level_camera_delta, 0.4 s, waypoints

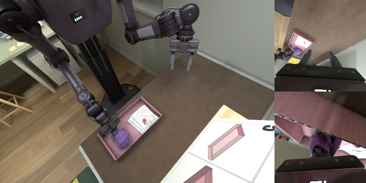R -180 686 144, 54 62 -57, 48 33 81, 4. L 134 463 404, -9 88 -46, 97 -2 -24, 60. Base. Camera 736, -12 84 53, 99 14 0

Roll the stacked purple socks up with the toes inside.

R515505515500500500496 L500500500 B500500500
